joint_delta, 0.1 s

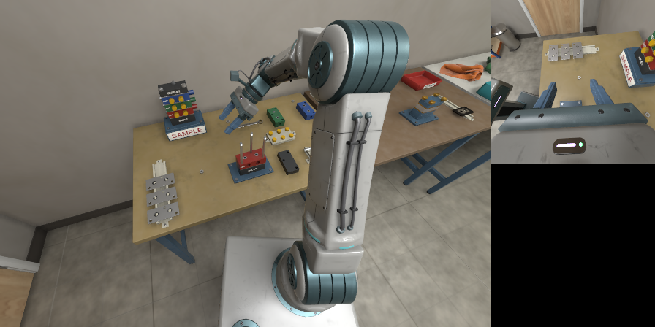R joints -3 27 10 98 -137 -71 -120, 506 240 278, -26 66 -70, 93 36 0, 66. Torso joints 531. Base. Camera -3 153 733, 59 2 -80, 3 -100 0

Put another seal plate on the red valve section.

R453514520513522563520500 B500500500
